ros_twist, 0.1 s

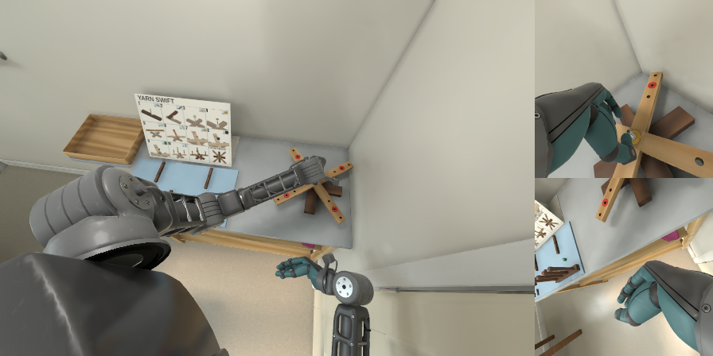R 252 79 172, -87 36 -33, 46 37 -80, 10, tips 15 34 125, 21 59 125, 4 59 125, -12 60 122. L 579 317 116, 8 -8 -99, -75 -66 -1, 19, tips 17 -23 107, 17 -70 108, 6 -44 74, -10 -40 66. Base. Head 61 62. Camera 192 56 878, 23 41 -88, 87 -49 0

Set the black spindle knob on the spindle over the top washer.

right_twist: {linear: {x: 0.000, y: 0.000, z: 0.000}, angular: {x: 0.00, y: 0.00, z: 0.00}}
right_gripper: {position: 0.010}
right_thumb: {thumb_x: 0.000, thumb_y: 0.000, thumb_z: 0.000}
right_index: {index_x: 0.000, index_y: 0.000, index_z: 0.000}
right_middle: {middle_x: 0.000, middle_y: 0.000, middle_z: 0.000}
right_ring: {ring_x: 0.000, ring_y: 0.000, ring_z: 0.000}
left_twist: {linear: {x: 0.000, y: 0.000, z: 0.000}, angular: {x: 0.00, y: 0.00, z: 0.00}}
left_gripper: {position: 0.019}
left_thumb: {thumb_x: 0.000, thumb_y: 0.000, thumb_z: 0.000}
left_index: {index_x: 0.000, index_y: 0.000, index_z: 0.000}
left_middle: {middle_x: 0.000, middle_y: 0.000, middle_z: 0.000}
left_ring: {ring_x: 0.000, ring_y: 0.000, ring_z: 0.000}
cmd_vel: {linear: {x: 0.000, y: 0.000}, angular: {z: 0.00}}
head: {pan: 0.00, tilt: 0.00}
